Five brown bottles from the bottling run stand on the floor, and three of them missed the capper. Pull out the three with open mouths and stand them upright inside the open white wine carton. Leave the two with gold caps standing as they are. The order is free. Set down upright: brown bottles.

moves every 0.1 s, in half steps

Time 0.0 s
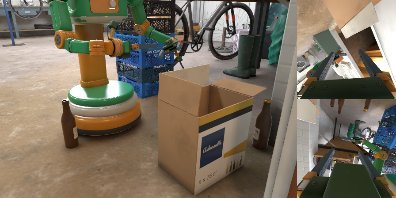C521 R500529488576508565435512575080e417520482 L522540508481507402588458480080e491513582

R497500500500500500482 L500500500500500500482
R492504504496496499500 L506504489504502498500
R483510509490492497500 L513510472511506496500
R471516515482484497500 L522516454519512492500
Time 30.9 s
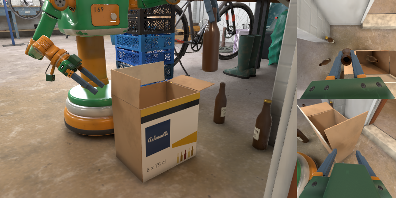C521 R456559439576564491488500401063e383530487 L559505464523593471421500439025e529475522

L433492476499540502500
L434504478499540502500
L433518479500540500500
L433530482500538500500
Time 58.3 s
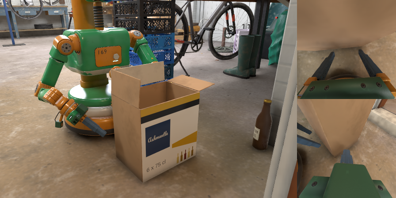C521 R457606440576564490487500401000e383575487 L477613473523591466418499442080e508562517

R528526519500510497500 L510502497501500498500
R531528519500512497500 L512500497
R529524517500510497500 L514500495
R528518513500508497500 L514500495
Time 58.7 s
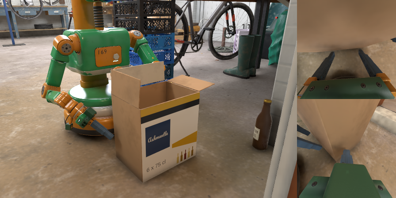C521 R463611444577562484479500402000e387578493 L479613472524591467418500443080e509561517

R522510507 L514502495
R519506502 L514500495
R518502496 L515500494
R518500493 L518500493
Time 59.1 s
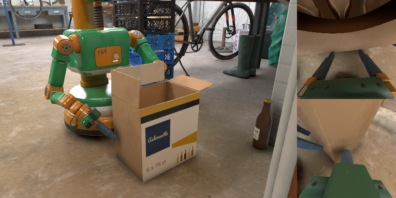C521 R467613444577562483478500402000e390579494 L482613471524591467418500443080e511561518

R523498493 L520500493
R529498492 L526498489500500500500
R532498491 L531500486
R536498489 L535500484
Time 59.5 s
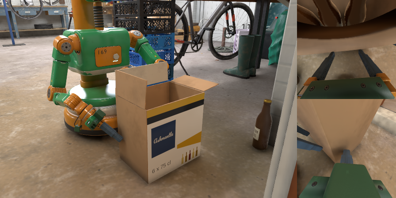C521 R472613441576562483478500402000e394580491 L487613469523592468419500442080e513559519

R538498489 L539498485
R540498487 L541498483
R541498486 L542500481
R542498487 L542500481
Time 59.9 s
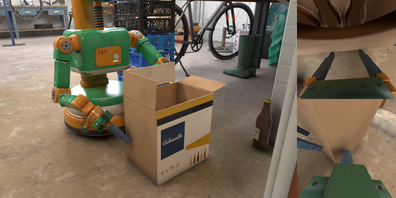C521 R480613438576562483478500402000e401580487 L495613466523592468419500442080e517558521

R541496489 L542498481
R541496489 L542498481
R541496486 L542498481
R541496486 L541498483
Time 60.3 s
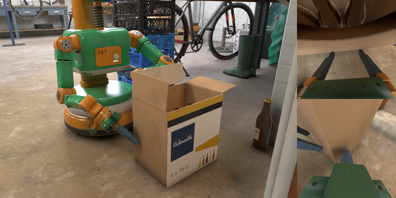C521 R488613435576563483478500402000e408580483 L503614463523592468419500442080e520556523

R541496489 L543498483
R541496489 L543498483
R540496487 L542498481
R540496487 L541498483e510486500
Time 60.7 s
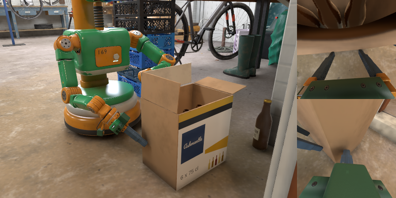C521 R496613432576563483478500402000e415578479 L510614460523592468419500442080e522554524

R540496487 L541498483
R541496489 L542498481
R540496487 L542498481
R540496487 L542496481
